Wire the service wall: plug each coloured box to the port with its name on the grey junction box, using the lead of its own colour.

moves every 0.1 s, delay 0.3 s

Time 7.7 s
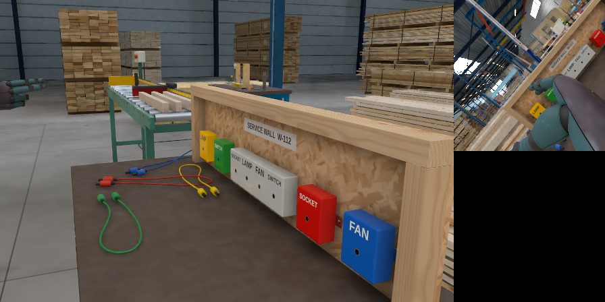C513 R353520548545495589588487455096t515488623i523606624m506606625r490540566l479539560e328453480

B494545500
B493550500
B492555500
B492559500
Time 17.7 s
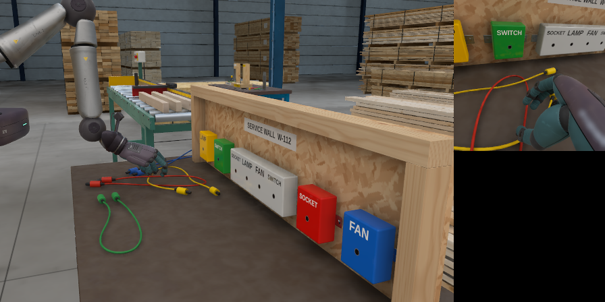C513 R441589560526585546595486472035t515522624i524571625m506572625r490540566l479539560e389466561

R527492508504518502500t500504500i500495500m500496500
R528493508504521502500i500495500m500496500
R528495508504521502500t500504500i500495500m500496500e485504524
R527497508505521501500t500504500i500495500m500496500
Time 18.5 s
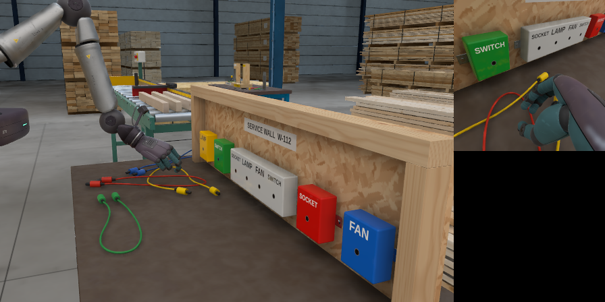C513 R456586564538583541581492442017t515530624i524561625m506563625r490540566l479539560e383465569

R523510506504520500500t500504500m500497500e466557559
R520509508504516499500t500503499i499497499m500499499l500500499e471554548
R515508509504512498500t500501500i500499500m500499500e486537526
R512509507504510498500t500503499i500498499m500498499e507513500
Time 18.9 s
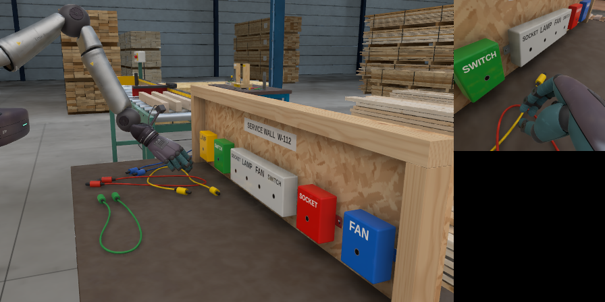C513 R467588567548581533561496421007t515535624i524556625m506558625r490540566l479539560e374478586

R509513501503509499500t501508498i499497499m500496499r500500498l501500498e520503487
R508516499501507500500t501512496i499495498m500494498r500500497l501500497e520506488
R502515499t499498501i500502501m500501501r500500501l500500501e511509495
R494510497l500500502
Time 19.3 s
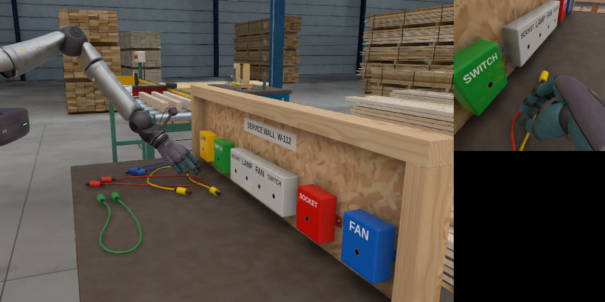C513 R472591570553579530550499413003t515538624i524555625m506556625r490540566l478539559e371487593

R483505494
R475501490
R469500489
R467499487e462518526
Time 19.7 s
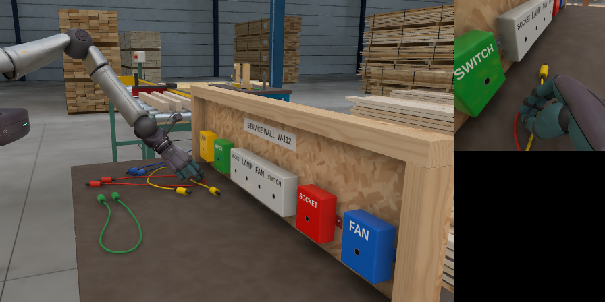C513 R473596570555579527545500411001t515539624i523555625m506555625r491540566l479539559e374490591

R468499487e474505515
R470499487e492487501
R477494489e501478494
R488485491501501500500e497480496
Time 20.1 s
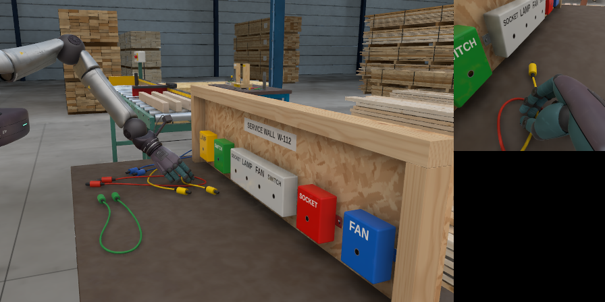C513 R463596567555579527545499411002t515538624i523555625m506556625r490540566l479539559e362495600

R497483491500503501500t500489500i500511500m501512500e478507512
R503483492499506501500t500483500i500514500m500516500e451552530
R505485494498509501500i500514500e438583535
R506485496497513500500e442595525
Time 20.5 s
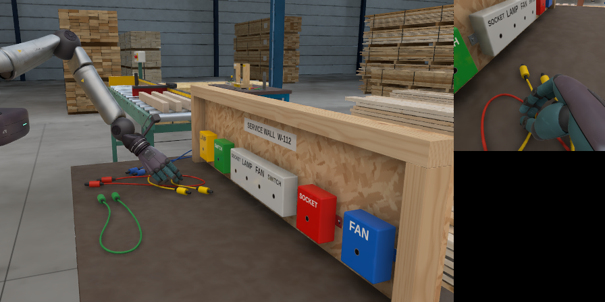C513 R457594563555579527545500410002t515538624i523555625m506556625r490540566l479539559e362489598

R508485494496517500500m500502500e461584510
R510489490496520501500e484568499
R512490488496521502500e502550493
R512493487496522502500e514534491
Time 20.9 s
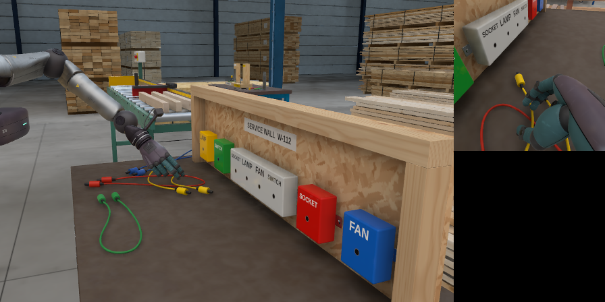C513 R458589561556580521536499407034t515522624i523570625m506571625r490540566l479539559e346509607

R512495486496522503500e523525489
R512496486496522503500
R513497486496521503500
R513498486497521503500
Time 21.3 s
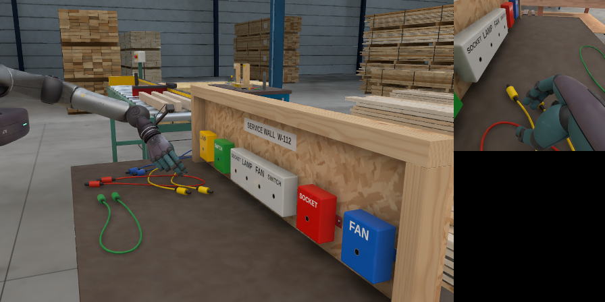C513 R463586557557582501510494401035t515521624i523571625m506572625r490540566l479539559e345530605

R514498486497521504500e543495484
R514498486498520503500e544490483
R514497486498517503500
R510498488498512502500
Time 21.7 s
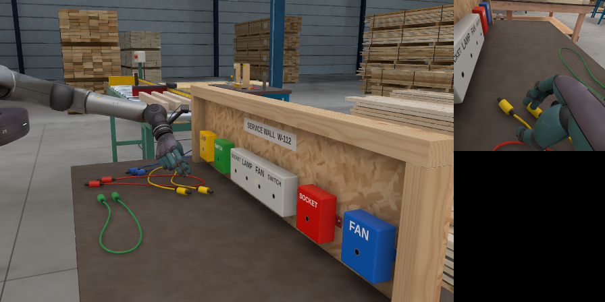C513 R467585552553583485488490401035t515521624i523571625m506572625r490540566l479539559e354533602

hold
hold
hold
hold
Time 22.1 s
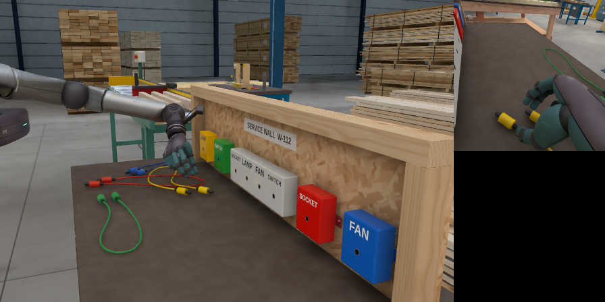C513 R471585547545585472467486406035t515521624i523571625m506572625r490540566l479539559e368531596

R507506495501499500500t500497500i500504500m500503500
R514513492501497500500
R517520490501496500500
R514522492500496500500
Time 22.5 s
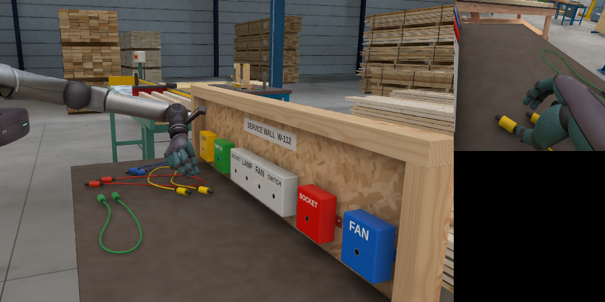C513 R472585547544585470466485407036t515521624i523572625m506572625r490540566l479539559e369531595

R509521495500497500500
R505517497t501505500i500495500m500495500
R502513498
R500510498t500505500i500495500m500495500
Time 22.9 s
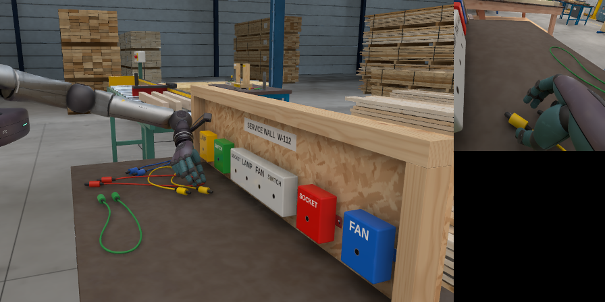C513 R478592544545585473470486406042t514519624i523575625m506575625r490540566l479539559e374534591

R499506499t500504500i500495500m500495500
Ri500495500m500495500
Rt500503500i500495500m500495500
Rt500503500i500495500m500495500
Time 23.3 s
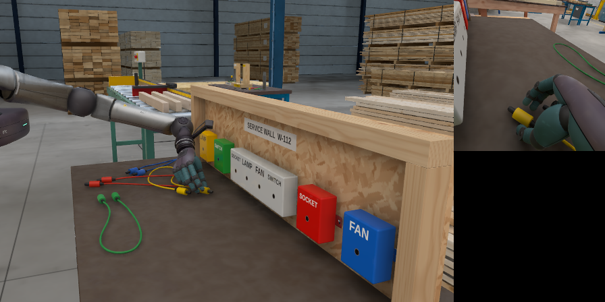C513 R478597544546585473471486405030t515524624i523569625m506569625r490540566l479539559e375536590

Rt499504500i500495500m500495500
Rt499504500i500495500m500495500
Rt499504500m500495500
R499500499t499499500i500500499m500495500
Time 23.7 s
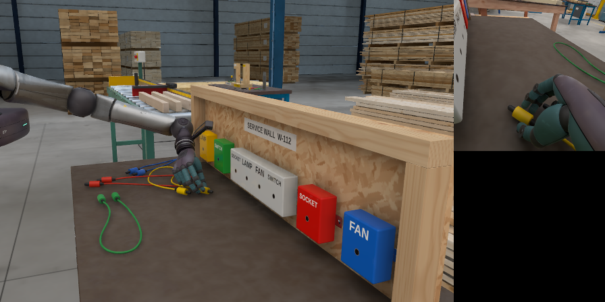C513 R478597544546585473471486405021t516527624i523563626m506563625r490540566l479539559e375536590

Rt500502499i500497499m500499499
Rt500512497i499493498m500496498r500500498l500500499
Rt502522494i498489497m500492496r500500497l500500497
R499498499t502526491i498487496m499489495l501500497
R498488502i498487495m499488494r500500497
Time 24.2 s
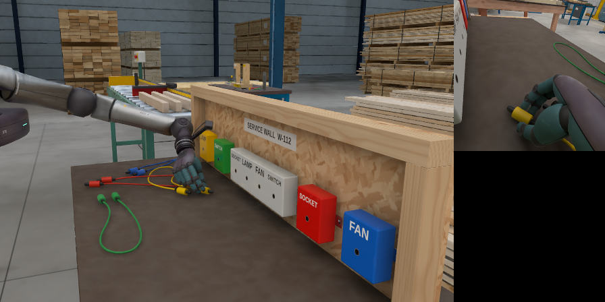C513 R478597544546585473470486406018t515527624i524561625m506558626r490540566l479539559e375536590

R496475507500498499500t502521493i498487496m499489495r500500497l501501498
R491461515501494499500t502517495i498490497m500490496l500500498e478482520
R485455523502490498500r500500497l500500498e466478527
R479456532503486497500l500500498e458479530
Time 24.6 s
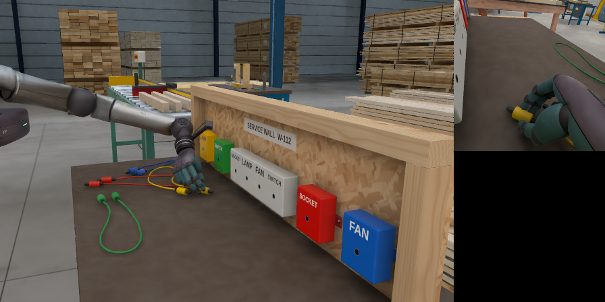C513 R478596544545585473471486405013t515531624i524560625m506559625r491540563l479539557e375536590

R475461539503485497500r499500497l500501498
R473469545503484497500
R472475548503484497500
R472482551503484497500r500501499l500501498
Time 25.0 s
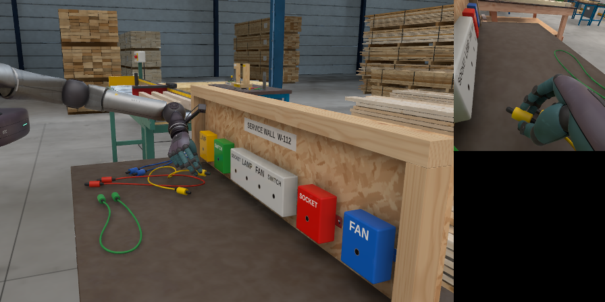C513 R474582551550584480480488403014t515530624i524559626m507559626r491540560l479539554e365529598

R472487553503484497500
R475493555504483497500e455493510
R478499556504483498500t503518494r500501499e460496507
R483505557504484498500e470499504
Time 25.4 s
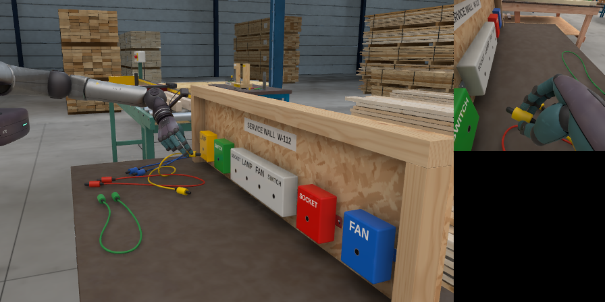C513 R465573568555583493499492400014t515530624i524559626m507559626r490540558l478541552e347522606

R490510558504484498500e479501502
R500515553504485499500r500502499l500501500e493506500
R510519546503487499500
R518519534502492499500
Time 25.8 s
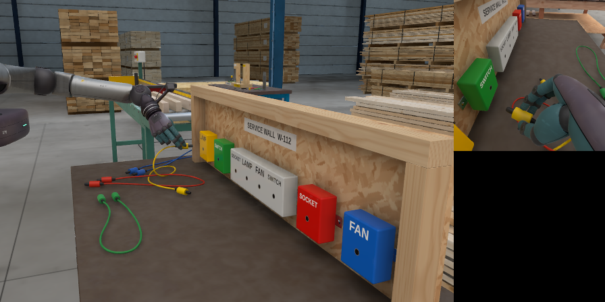C513 R458572588558581508518496402014t515530624i524559626m507559626r490541557l478541551e333520609

R519517523t503519494i498490496m498490495
R514510511t503518494
R506504504501499500500
R501500500m500491496
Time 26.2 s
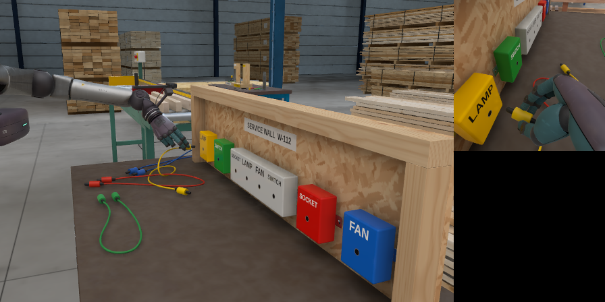C513 R461579607557580519533499406014t515530624i524559626m507559626r490543556l478542551e335524608

hold
hold
hold
R502498497500496500500t503519494i498489496m499490495
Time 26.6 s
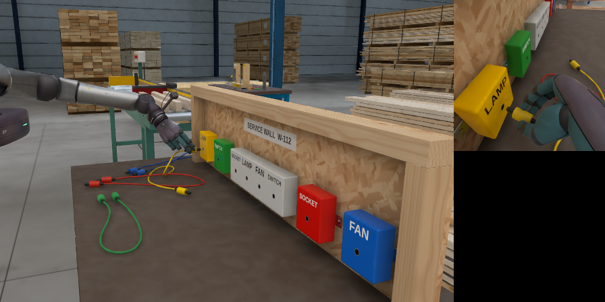C513 R464581609556580521534500406014t515530624i524559625m506558625r490543556l478542551e337525608

R505497496500492499500t503521493m499489495
R508497497
R509499499i498488496
R509499500
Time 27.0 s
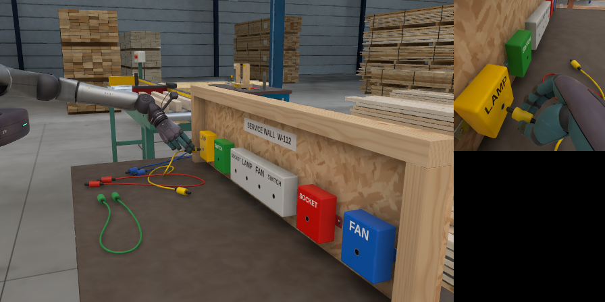C513 R464581609556580521535500406014t515530624i524559625m506558625r490543556l478542551e337525608

R508499500
R505499499
Rt505523492m500488494
R502499499t507526490i498487495m500487493
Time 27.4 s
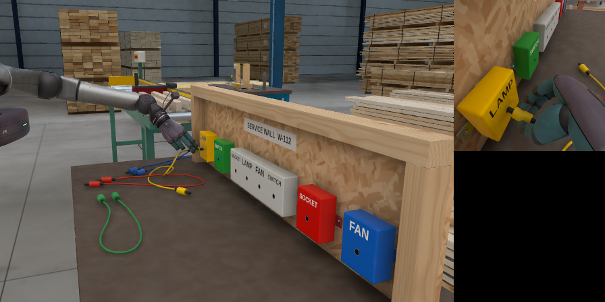C513 R467581609555580525541500409013t515530624i524559626m506558625r490543556l478542551e339523608

Rt507529488i497486494m499485492
Rt507530488m498484492
Rt508530488i497486494
R504499501500501500500
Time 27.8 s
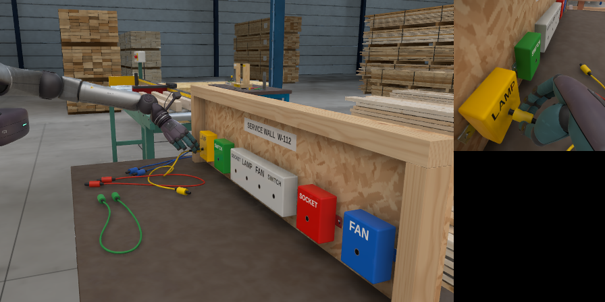C513 R468581609555580524541500409013t514530624i524558625m507559625r490543556l478542551e340523608

R506500503500502500500
R509500505500503500500
R509500505501504500500
R509500506
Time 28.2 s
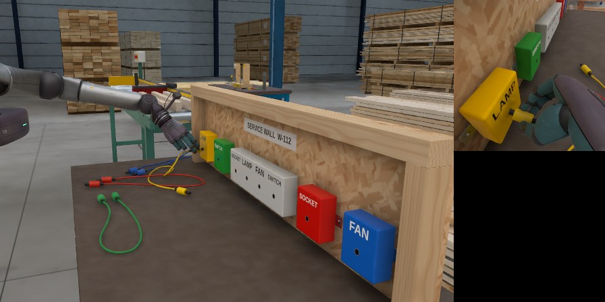C513 R469581609555580524541500409013t513531624i523558625m505558625r490543556l478542551e341524607

R510500506501502499500
R512500506t506530487m501485492
R512501507
R511501506
